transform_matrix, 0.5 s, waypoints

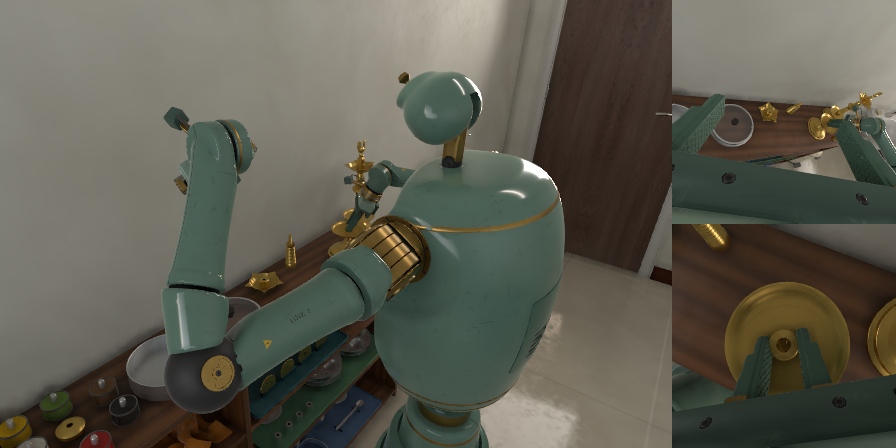R 529 -339 913, 39 27 -88, 59 -81 1, 26. L 381 294 1323, 72 -51 -47, -35 -85 38, 110. Base. Camera -266 792 1621, 54 -71 -45, -79 -61 2
right matrix: 0.711 0.586 0.389 0.529 0.518 -0.810 0.273 -0.339 0.475 0.007 -0.880 0.913; gripper: 0.026
left matrix: 0.596 -0.351 0.722 0.381 0.113 -0.854 -0.509 0.294 0.795 0.385 -0.469 1.323; gripper: 0.110
base: 0.000 0.000 0.000

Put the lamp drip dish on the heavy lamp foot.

right matrix: 0.710 0.587 0.389 0.534 0.517 -0.809 0.279 -0.346 0.478 0.003 -0.878 0.911; gripper: 0.016
left matrix: 0.596 -0.352 0.722 0.381 0.113 -0.853 -0.509 0.295 0.795 0.385 -0.469 1.323
base: 0.000 0.001 0.001
